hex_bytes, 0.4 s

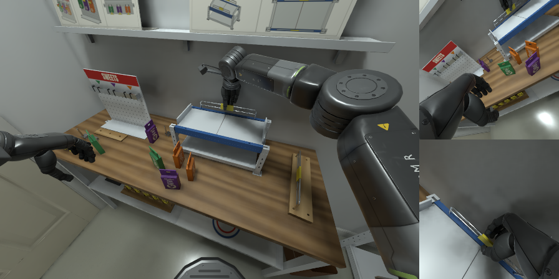R 73 322 572, -2 100 -4, 16 4 99, 24, tips 15 27 125, 21 67 126, 4 66 125, -13 67 122, -27 69 109. L -349 311 223, 0 100 0, -26 0 -97, 46, tips 15 -17 124, 21 -77 125, 4 -77 125, -12 -78 122, -27 -80 109. Base. Head 0 37. Camera 521, 0 68 73, 100 0 0

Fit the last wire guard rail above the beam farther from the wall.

6BF6E66727EA817A8EBFE800800800800800800800800800800800800800800800800800800800800800867800800800800800800800800800800800800800800800800800800800800
